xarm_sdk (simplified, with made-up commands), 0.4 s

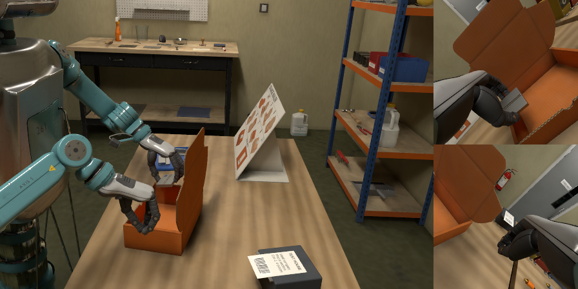R 439 -268 161, 14 1 -99, 99 6 14, 0, tips 15 42 124, 22 51 126, 4 51 125. L 448 61 113, 18 -4 -98, -96 19 -19, 42, tips 15 -17 124, 22 -73 125, 4 -74 125. Base. Camera 596 -995 657, 0 93 -38, 100 2 4
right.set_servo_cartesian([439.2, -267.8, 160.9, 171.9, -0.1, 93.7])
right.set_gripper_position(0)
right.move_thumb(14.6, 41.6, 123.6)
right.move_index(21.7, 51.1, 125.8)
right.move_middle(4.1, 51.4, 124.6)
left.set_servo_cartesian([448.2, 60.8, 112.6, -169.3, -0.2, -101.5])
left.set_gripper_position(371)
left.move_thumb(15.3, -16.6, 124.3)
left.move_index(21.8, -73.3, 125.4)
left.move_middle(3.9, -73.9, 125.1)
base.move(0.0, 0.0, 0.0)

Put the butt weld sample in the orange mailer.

right.set_servo_cartesian([439.4, -267.6, 161.0, 171.9, -0.2, 93.7])
right.move_thumb(15.4, 44.0, 122.9)
right.move_index(20.9, 48.1, 124.8)
right.move_middle(4.3, 50.5, 124.3)
left.set_servo_cartesian([448.6, -43.9, 110.2, -176.0, -0.3, -100.5])
left.set_gripper_position(239)
left.move_thumb(18.0, -46.9, 116.2)
left.move_index(20.8, -53.1, 120.2)
left.move_middle(4.3, -63.7, 122.7)
